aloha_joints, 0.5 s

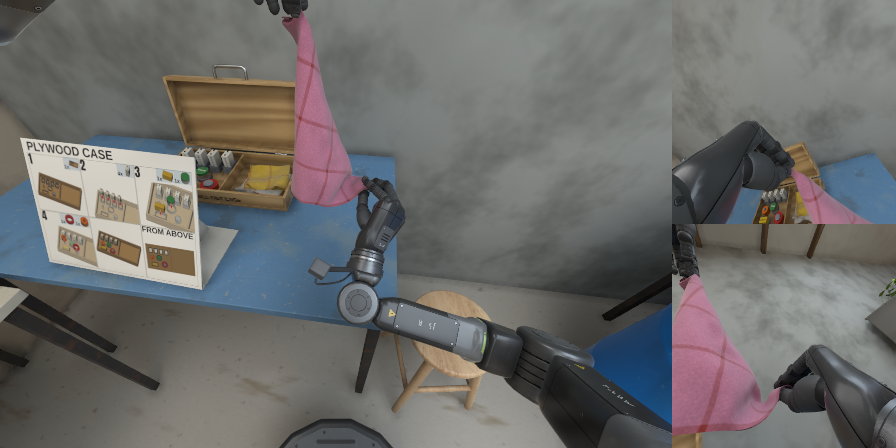R joints 44 21 -72 107 -74 -88 135, 528 -59 236, 98 20 6, 10 -70 70, 0, tips 14 43 124, 21 51 126, 4 50 125, -13 48 122, -27 49 109. L joints 121 23 -69 99 53 -98 76, 525 47 514, 51 -9 -85, -86 -13 -50, 0, tips 12 -42 124, 21 -49 125, 4 -49 125, -13 -47 122, -28 -49 110. Torso joints 251. Base. Head 0 42. Camera 114 0 560, 69 0 -72, 0 -100 0
[2.112, 0.405, -1.206, 1.731, 0.928, -1.702, 1.318, 0.00, 0.012, -0.042, 0.124, 0.021, -0.049, 0.125, 0.004, -0.049, 0.125, -0.013, -0.047, 0.122, -0.028, -0.049, 0.110, 0.769, 0.366, -1.258, 1.870, -1.285, -1.533, 2.352, 0.00, 0.014, 0.043, 0.124, 0.021, 0.051, 0.126, 0.004, 0.050, 0.125, -0.013, 0.048, 0.122, -0.027, 0.049, 0.109, 0.251, 0.000, 0.000, 0.000, -0.001, 0.732]

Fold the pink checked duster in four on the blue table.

[1.987, 0.574, -1.146, 1.892, 0.930, -1.636, 1.405, 0.00, 0.017, -0.060, 0.117, 0.020, -0.037, 0.121, 0.004, -0.043, 0.122, -0.013, -0.047, 0.122, -0.028, -0.049, 0.110, 0.842, 0.560, -1.212, 2.139, -0.958, -1.394, 1.974, 0.00, 0.017, 0.063, 0.116, 0.020, 0.038, 0.120, 0.004, 0.044, 0.123, -0.013, 0.048, 0.122, -0.027, 0.049, 0.109, 0.251, 0.000, 0.000, 0.000, 0.000, 0.732]
